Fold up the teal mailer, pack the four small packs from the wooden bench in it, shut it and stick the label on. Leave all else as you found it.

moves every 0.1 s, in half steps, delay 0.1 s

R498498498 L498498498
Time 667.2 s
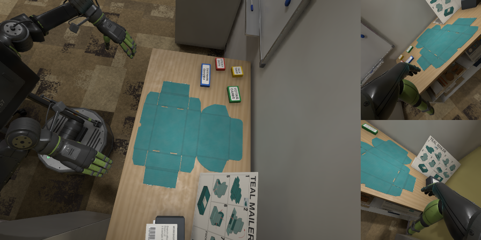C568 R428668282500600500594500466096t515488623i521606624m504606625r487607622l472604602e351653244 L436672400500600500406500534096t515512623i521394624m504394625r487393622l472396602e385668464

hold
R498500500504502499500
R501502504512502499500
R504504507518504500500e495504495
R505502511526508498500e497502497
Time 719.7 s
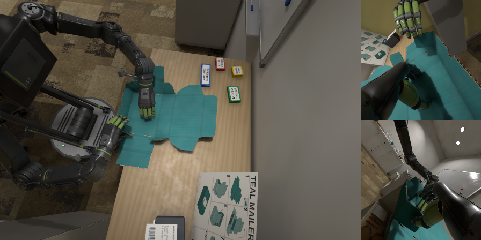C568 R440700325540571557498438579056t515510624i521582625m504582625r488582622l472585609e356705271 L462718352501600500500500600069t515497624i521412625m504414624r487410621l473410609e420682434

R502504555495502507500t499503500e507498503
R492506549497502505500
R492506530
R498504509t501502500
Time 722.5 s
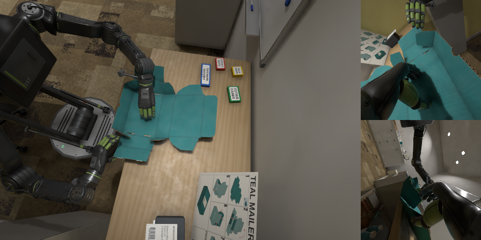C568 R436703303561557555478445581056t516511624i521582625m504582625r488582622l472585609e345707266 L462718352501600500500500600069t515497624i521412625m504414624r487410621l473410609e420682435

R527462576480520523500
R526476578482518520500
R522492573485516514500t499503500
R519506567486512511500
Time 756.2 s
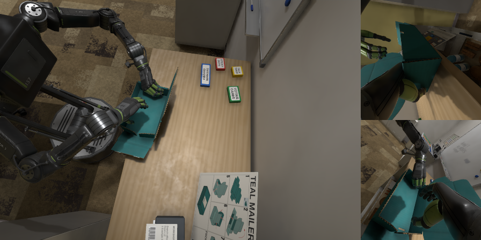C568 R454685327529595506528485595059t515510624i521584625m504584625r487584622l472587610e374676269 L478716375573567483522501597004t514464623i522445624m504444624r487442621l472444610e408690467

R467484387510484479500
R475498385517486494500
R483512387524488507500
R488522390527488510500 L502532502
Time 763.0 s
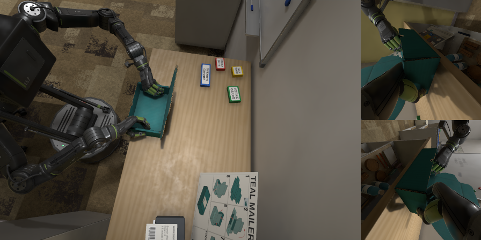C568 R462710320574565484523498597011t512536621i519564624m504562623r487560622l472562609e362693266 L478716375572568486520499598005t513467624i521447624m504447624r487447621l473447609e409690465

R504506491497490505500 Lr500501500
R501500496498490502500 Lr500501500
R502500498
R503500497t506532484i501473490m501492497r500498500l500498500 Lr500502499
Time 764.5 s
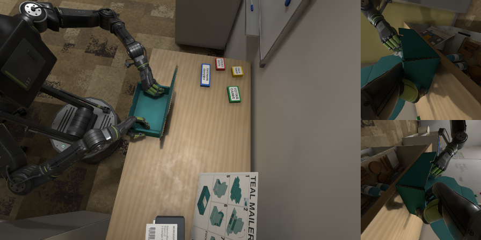C568 R462709319574566488516500599016t514534622i516566626m504563624r487560622l472561609e362691265 L478716375572568486520499598005t513467624i521447624m504447624r487448621l473447609e409689466

R518514496t500489501i501507499m500506500r500509499l500509500
R520518498t500488502i502506499m500506501r500510500l500510500
R520518498t501490502i505506499r500509500l500509500
R518516498t501496501i504504500m500503501
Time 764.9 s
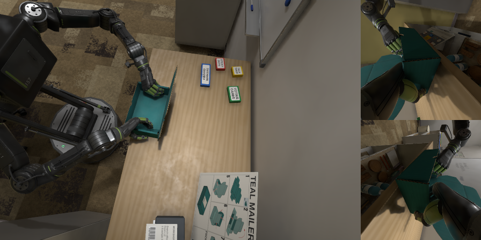C568 R466712319574567488516500599033t514523624i517574625m504570625r487569622l472571610e363692267 L478716375572568485521499598005t512466623i521447624m504447624r487447621l473447609e409690466

R516514498i504502500
R514512499i504499500
R510506498i503498500
R504502499i502497500
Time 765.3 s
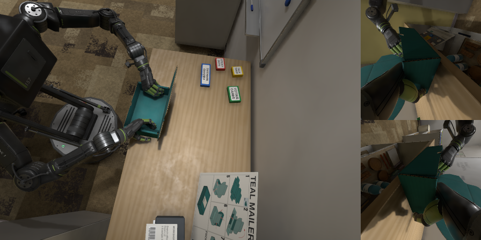C568 R469714319574567488516500599038t515521624i523577625m504572625r487573622l472575610e365693269 L478716375572568485521499598005t512466623i521447624m504447624r487447621l473447609e409690466

Ri500496500
hold
Ri500496500
Rt500501500i499499501m500499500r500498500l500499500
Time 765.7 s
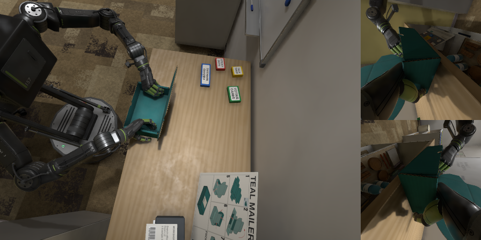C568 R469714319574567488516500599037t515521624i523575625m504572625r487573622l472575610e365693269 L478716375572568485521500598005t512466623i521447624m504447624r487447621l473447609e409690466

Rt500505500i498501500m500495500r500494500l500496500
hold
R502498498t500504500m500495500r500494500l501495500
R502498498500502500500t500504500m501500500r500494500l501495500
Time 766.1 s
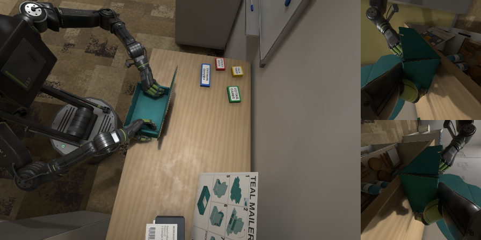C568 R469714319574567488516500599032t515525624i522576625m503569626r487567622l472571610e365693269 L478716375572568484521500598005t512466623i521447624m504447624r487447621l473447609e409690466

R500498498r500494500l500495500
R499498496500502500500t500504500r500494500l500495500
Rt500504500r500499499l500494500
R501498496500504500500l500494500
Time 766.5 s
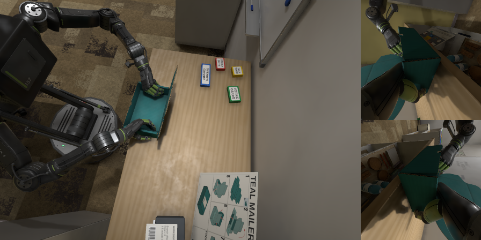C568 R468714318574567487517500598029t515529624i521576625m504570626r487562623l472564610e365693268 L478716375572568484522500598005t512466623i521447624m504446624r487447621l473447609e409690466

Rt500503500l500494500
R499498496t500504500l500494500
Rt500507498i499496500m500497499r500505500l500507500
Rt502523491i499487498m500492497l500512500
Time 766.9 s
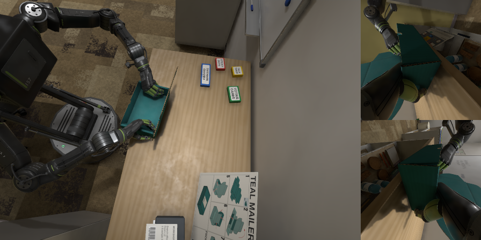C568 R468713317573566486519500598025t515533624i521576625m504570626r487564621l472558610e364693268 L478717374571569485522499598005t514466624i521447624m504446624r487446621l473446609e409690466

Rt504535482i499479495m500488495r500503500
Rt504531484i500484496m500490497r501495499
R501500504t504533482i500482495m500490496r501491498
Rr500494498
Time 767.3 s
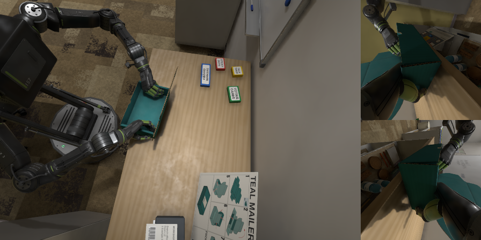C568 R468713317573567486519500598017t516538623i521572625m504568625r488563621l472569610e364693268 L478717374571569485521499598005t514466624i521447624m504446624r487446621l473446609e409690466

Rt504534482i500480495m500487496r499500500l500498500
hold
Rt504534481r500499500
hold
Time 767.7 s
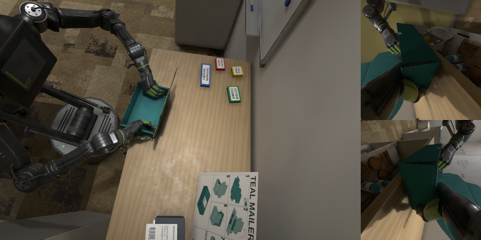C568 R468713317573567486519500598014t516538623i521569625m504566624r487563621l472568610e364693268 L478717374571569485521499598005t514466624i521447624m504446624r487446621l473446609e409690466

hold
R501500506498500500500
hold
hold
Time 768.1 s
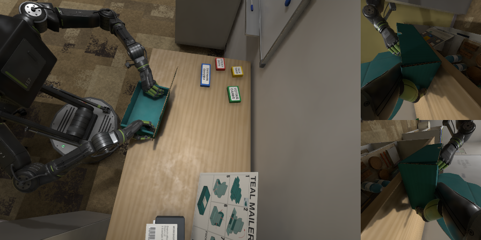C568 R468713317573567485520500598013t516538623i521568625m504565624r487563620l472568610e364693268 L478717374571569485521499598005t514466624i521447624m504446624r487446621l473446609e409690466

hold
hold
hold
hold
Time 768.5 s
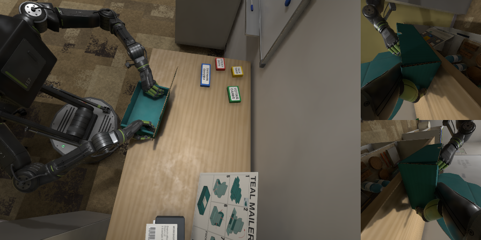C568 R468713317573567485520500598013t516538623i521568625m504565624r487563620l472568610e364693268 L478717374571569485521499598005t514466624i521447624m504446624r487446621l473446609e409690466

Rt503533482i499485495m501491497
hold
R501500506500500500500t501521490i500491497m500495498
R501500506500502500500t500504499i501498500m500499500
R499500506500504502500t500498500i501502500m500502500r500502500l500502500
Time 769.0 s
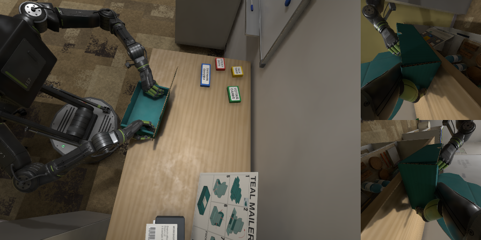C568 R468713317572567485520500598014t516537623i521568624m504565624r487562620l472568610e365692268 L478717374571569485521499598005t514466624i521447624m504446624r487446621l473446609e409690466

R497500507500506502500t500497500i500504500m500504500r500504500l500504500
R497500505501508504500t500500499i500501500m500501500r500502500l500502500
R497500503501508506500t501499500i500502500m500502500r500503500l500503500
R495500503502506510500t500487500i500508500m500508500r500508501l500507500
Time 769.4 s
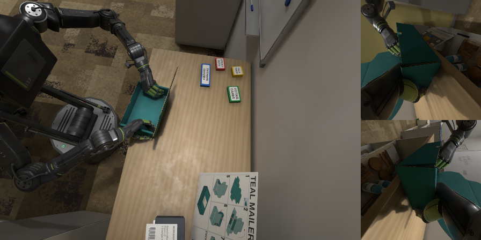C568 R467713317570569482525500597021t515534623i521572625m504568625r487565620l472570610e365693268 L478717374571569485522499598005t514466624i521447624m504446624r487446621l473446609e409690466

R491500504504502520500t500483501i500510501m500510500r500509501l500506500
R487500505508500527500t500487501i500510501m500509501l500504499
R485500507509500533500t500496501m500503501
R485502505510500535500m500499500
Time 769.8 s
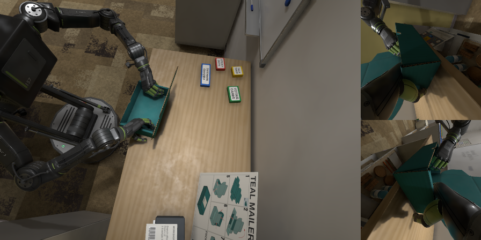C568 R464714318558580484526500596047t515519624i521584626m504579625r487574621l472577609e367691269 L478717375571569484522499598005t514466624i521447624m504446624r487446621l473446609e409690466

R485502505509500533500i500499500m500497500
R485502505507500531500i500496500
R485502505506500529500i500495500m501497500
R485504505508500527500m501497499
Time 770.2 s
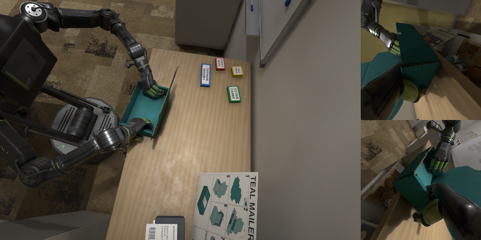C568 R460715320536593490526500597045t515520625i521582626m503578626r487575621l472577609e372687272 L478717374571569484522499597005t514466624i521447624m504446624r487446621l473446609e409690466

R486504503508502525500i500497500m501497499
R491504504504500520500m500497499
R497502503502500510500
hold
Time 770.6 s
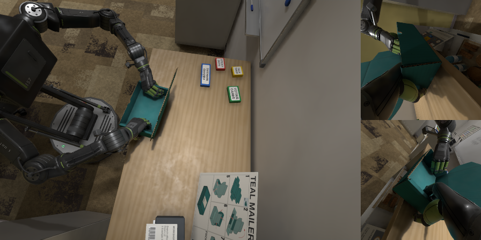C568 R457716320520598495527500596043t515520625i521579626m504576625r487575621l472577609e376685275 L478717374571569484522499597005t514466624i521447624m504446624r487446621l473446610e409690466

Ri500499499
hold
Rt500505500i500495500m500500501r500495500l500494500
R498500500
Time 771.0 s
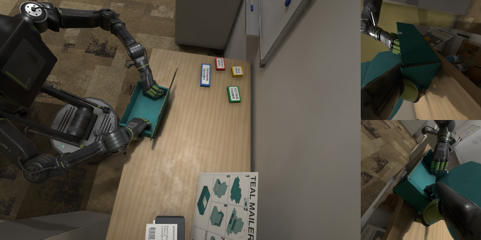C568 R457716320520598495527500596041t515520625i521578625m504576625r487573621l472576609e376685275 L478717374571569484522499597005t514466624i521447624m504446624r487446621l473446610e409690466

Rt500505500m500501500r500495500l500494500
R496500501t500504500i500501500r500501500l500495500
R496498501t499504500l500495500
R496498501498502500500t499504500l500495500
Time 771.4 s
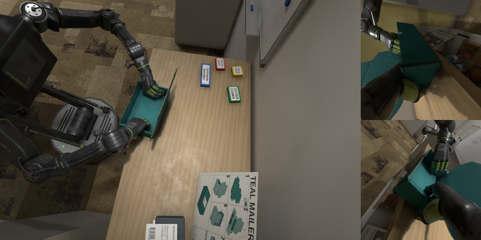C568 R457716320520598495527500596036t516526625i520577625m504577625r487572622l472569609e375686274 L478717374571569485522499597005t514466624i521447624m504446624r487446621l473446610e409690466

R496498501t500504500l500495500
R494498501t500505500l500498500
R494498501500502500500l501501500
Rt500504500
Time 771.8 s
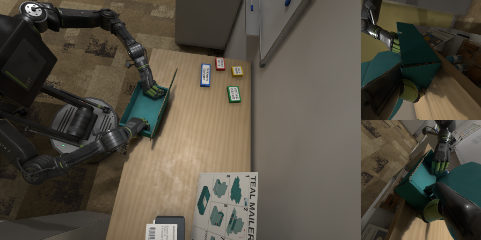C568 R456716321520598494528500596031t515531625i520578625m504577625r487573622l471566609e375686274 L478717374571569484522499597005t514466624i521447624m504446624r487446621l473446610e409690466

R496500501t500504500
Rt500504500
R497498503t500503499i500498500m500499500l500507500
R497498503t502519492i500489498m500495499r500497499
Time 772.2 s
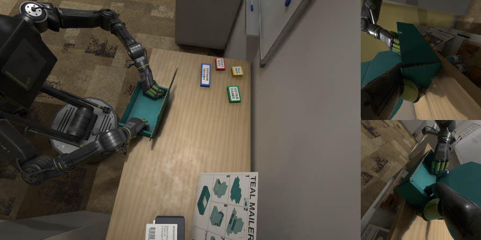C568 R455716320520598494528500596028t515534625i520578625m504577625r487573622l472569609e374686273 L478717374571569484523499597005t514466624i521447624m504446624r487446621l473446610e409690466

Rt505533484i500481496m500490498r501495499
Rt506538478i500478494m500489497r501494499
Rt506535479i500480495l500499500
Rt506535480i500481496m500491498r500495499l500497500
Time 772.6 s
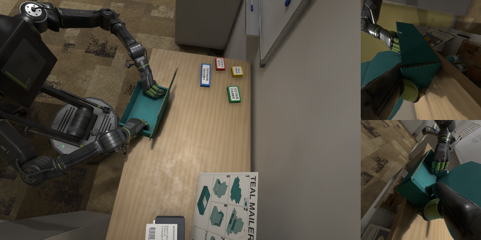C568 R455716320520598494529500596014t515541622i521570624m504570624r488569621l472574609e374686273 L478717374571568484523499597005t514466624i521447624m504446624r487446621l473446610e409690466

R500498508500500500500r500495499
Rl501497500
Rt505534480i500485495m500494498r500496499l501497500
hold
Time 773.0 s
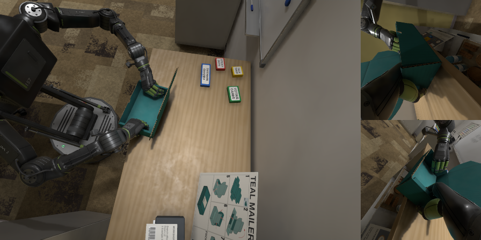C568 R455716319520598494529500596006t515544622i521565624m504565623r488565620l473570609e373686272 L478717375571568484523499597005t514466624i521447624m504446624r487446621l473446610e409690466

hold
Rt505532481i499488497m501496499r500497500l500498500
hold
R503498512t504529484i499490497
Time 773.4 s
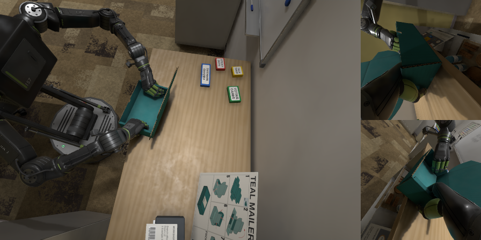C568 R454716319520598494529500596003t515545622i521564623m504565623r488565621l473568609e374686272 L478717375571568484523499597005t514466624i521447624m504446624r487446621l473446610e409690466

R503502512500500500500t503522489i500493499m500498500
R502506510500502500500t502518492i500496499m499500500
R502508510t502515494i500498500m500501500r500498500e500496498
R504506507t501513495i500501500m500502500r500499500e500498500 Lr501503499
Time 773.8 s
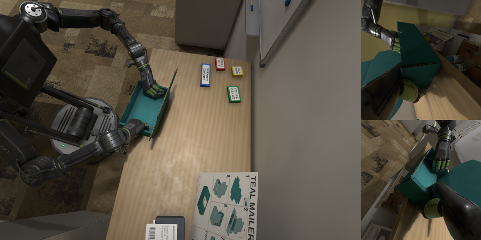C568 R455717319520598493530500595005t515544623i521563624m504565624r488564621l473567609e374686273 L478717375571568484523499597005t514466624i521447624m504446624r487446621l473446610e409690466

R504506507t501511495l500501500e498504502
Rt501510496i500502501r500500499
R504506507500500500500t501509496i500503501
hold
